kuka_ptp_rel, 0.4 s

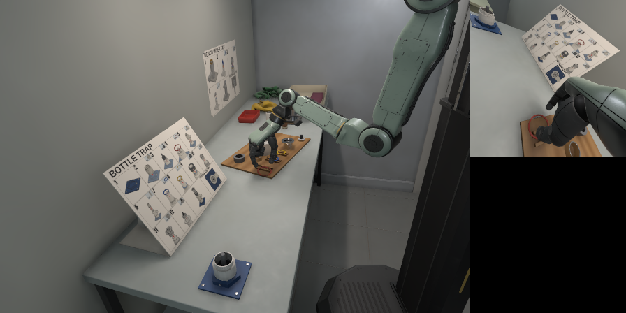R joints 41 5 105 31 -88 -54, 497 -205 65, 0 1 -100, 95 31 0, 27, tips 19 24 149, 19 88 150, 8 52 90, -13 48 80. Torso joints 735. Base. Camera 487 779 617, 11 -88 -47, -99 -7 -10

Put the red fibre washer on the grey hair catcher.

PTP_REL {A1 1.02, A2 0.44, A3 -1.11, A4 0.38, A5 0.06, A6 -1.16}
GRIP(27.0)
